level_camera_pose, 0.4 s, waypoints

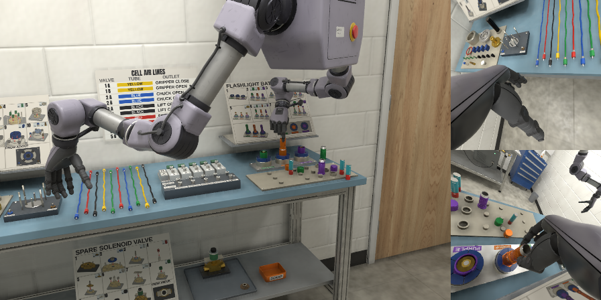R 246 415 1600, -1 100 1, -31 0 -95, 11, tips 15 28 124, 22 63 125, 5 44 63, -12 43 55, -28 40 51. L -431 381 963, 32 93 -19, 78 -37 -51, 96, tips 15 12 123, 26 -105 124, 5 -106 125, -16 -106 122, -40 -102 103. Base. Camera 1402, -1 28 96, 100 3 0
R561604650499600501469500405011t500500500i500500500m500500500r500500500l500500500 L392595491532593481578463449096t500500500i500500500m500500500r500500500l500500500 B500500500

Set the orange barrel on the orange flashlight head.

R562604651500600501422501437000t503512497i499488496
